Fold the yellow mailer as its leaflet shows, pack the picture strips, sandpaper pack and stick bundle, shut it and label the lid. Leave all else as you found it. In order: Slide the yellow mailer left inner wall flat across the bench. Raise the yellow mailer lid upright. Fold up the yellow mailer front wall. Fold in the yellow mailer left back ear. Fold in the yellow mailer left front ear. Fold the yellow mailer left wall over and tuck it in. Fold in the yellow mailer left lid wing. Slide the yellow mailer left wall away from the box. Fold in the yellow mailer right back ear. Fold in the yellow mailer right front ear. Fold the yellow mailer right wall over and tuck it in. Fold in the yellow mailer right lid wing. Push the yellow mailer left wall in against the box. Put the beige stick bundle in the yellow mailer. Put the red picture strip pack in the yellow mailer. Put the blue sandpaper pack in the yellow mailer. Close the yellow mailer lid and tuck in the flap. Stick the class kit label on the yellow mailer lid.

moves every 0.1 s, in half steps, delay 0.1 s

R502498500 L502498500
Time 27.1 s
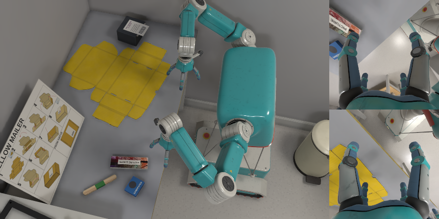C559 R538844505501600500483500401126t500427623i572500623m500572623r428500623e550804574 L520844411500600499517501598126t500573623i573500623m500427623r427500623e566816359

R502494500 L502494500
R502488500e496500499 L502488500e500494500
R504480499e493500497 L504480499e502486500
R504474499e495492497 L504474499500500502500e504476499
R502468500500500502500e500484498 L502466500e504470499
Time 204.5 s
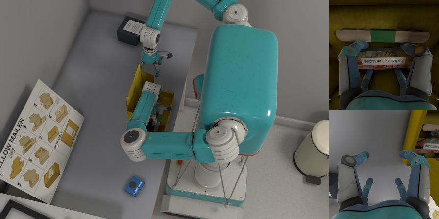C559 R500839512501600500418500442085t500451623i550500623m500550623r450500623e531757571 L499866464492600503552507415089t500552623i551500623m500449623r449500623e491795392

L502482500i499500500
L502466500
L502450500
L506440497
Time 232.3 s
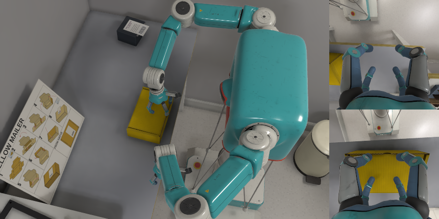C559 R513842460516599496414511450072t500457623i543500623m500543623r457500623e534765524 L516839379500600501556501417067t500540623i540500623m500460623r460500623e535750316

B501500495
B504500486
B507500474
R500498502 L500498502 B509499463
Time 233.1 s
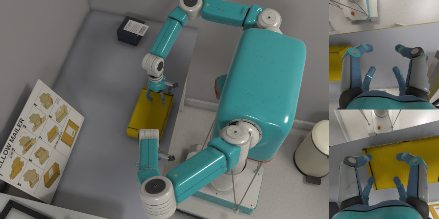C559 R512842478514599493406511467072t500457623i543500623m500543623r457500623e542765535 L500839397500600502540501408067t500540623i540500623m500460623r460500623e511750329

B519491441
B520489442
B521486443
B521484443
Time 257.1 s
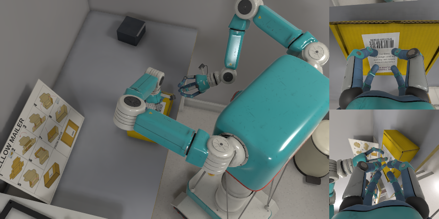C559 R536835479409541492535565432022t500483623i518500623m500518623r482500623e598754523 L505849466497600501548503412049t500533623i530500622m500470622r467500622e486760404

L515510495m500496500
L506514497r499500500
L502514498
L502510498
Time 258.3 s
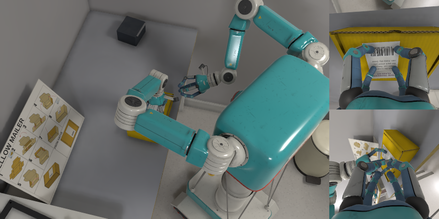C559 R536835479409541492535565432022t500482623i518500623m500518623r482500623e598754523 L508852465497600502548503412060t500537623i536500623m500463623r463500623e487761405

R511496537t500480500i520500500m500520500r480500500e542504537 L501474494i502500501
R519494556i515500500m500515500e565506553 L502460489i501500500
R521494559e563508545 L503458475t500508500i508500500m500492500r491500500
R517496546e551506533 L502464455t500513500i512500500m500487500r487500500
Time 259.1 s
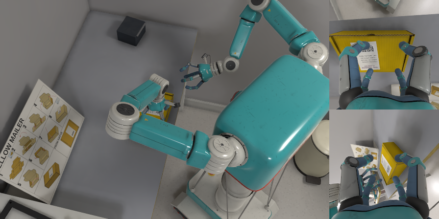C559 R540835493409541492535565432065t500461623i539500623m500539623r461500623e614756535 L508839448497600501548503412086t500550623i549500624m500450624r451500623e482751391

L503458406
L503462408
L502468424
L503476449
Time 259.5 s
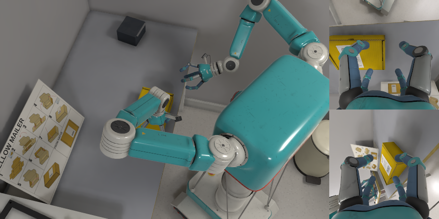C559 R540835493409541492535565432065t500461623i539500623m500539623r461500623e614756535 L508830428497600502548503412087t500550623i549500624m500450624r450500623e480743372

L503484471
hold
hold
hold
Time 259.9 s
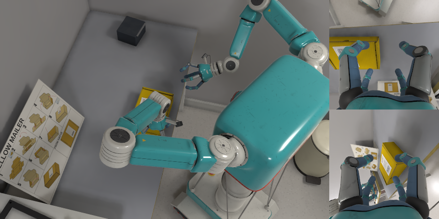C559 R540835493409541492535565432065t500461623i539500623m500539623r461500623e614756535 L509828423497600501548502412087t500550623i549500624m500450624r450500623e481741363

hold
hold
hold
hold
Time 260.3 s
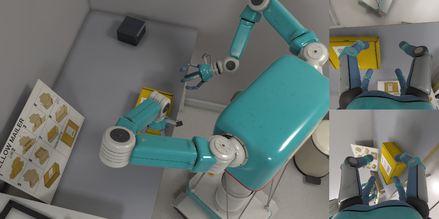C559 R540835493409541492535565432065t500461623i539500623m500539623r461500623e614756535 L508828423497600501548502412087t500550623i549500624m500450624r450500623e481741364

hold
hold
hold
hold
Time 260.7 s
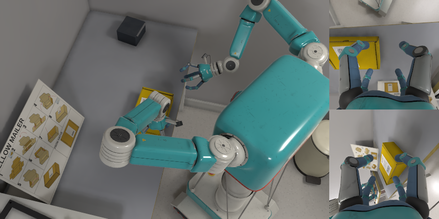C559 R540835493409541492535565432065t500461623i539500623m500539623r461500623e613756535 L508828423497600501548502412087t500550623i549500624m500450624r450500623e481741364

done
